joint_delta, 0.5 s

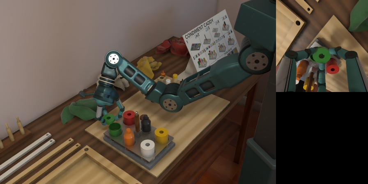R joints -48 43 84 43 -111 122, 364 421 112, 0 1 -100, 61 -79 0, 43, tips 0 -31 151, 26 15 151, -25 14 151. Torso joints 605. Base. Camera -532 614 887, 76 -28 -59, -37 -93 -5

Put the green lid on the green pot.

R480434614461521610485t500522491i474485487m526485486 B500500500
